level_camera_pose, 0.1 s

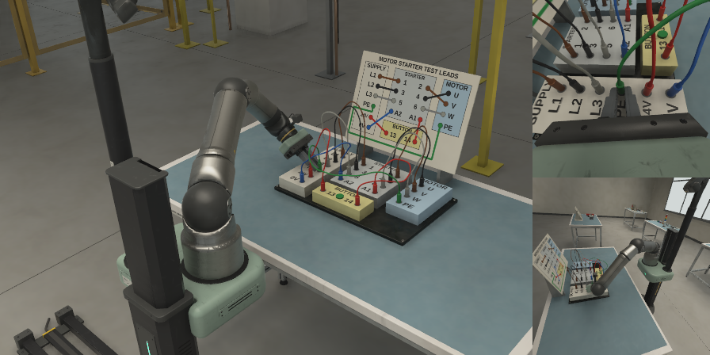R 93 982 1782, 63 62 -47, -60 0 -80, 12. Base. Camera 1888, -3 49 87, 100 7 0
R523746696563562453440500420012 B500500500

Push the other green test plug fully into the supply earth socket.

R523745696563562453440500420000
